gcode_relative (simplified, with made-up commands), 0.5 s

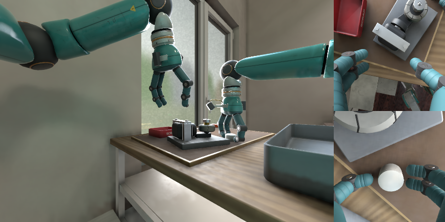R 634 -145 13, 0 0 -100, 99 14 0, 46, tips 0 -32 130, 12 31 131, -12 31 131. L 542 48 140, 28 -12 -95, -53 -85 -5, 66, tips 0 42 146, 12 -41 147, -12 -41 146. Base. Head 8 0. Camera 173 13 113, 99 14 0, 14 -99 0

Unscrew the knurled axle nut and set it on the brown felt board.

T1 G91 G1 X-0.2 Y1.0 Z55.6 A0.0 B0.0 C-18.6 S46.7
T2 G91 G1 X0.0 Y0.0 Z0.0 A0.0 B0.0 C0.0 S66.8
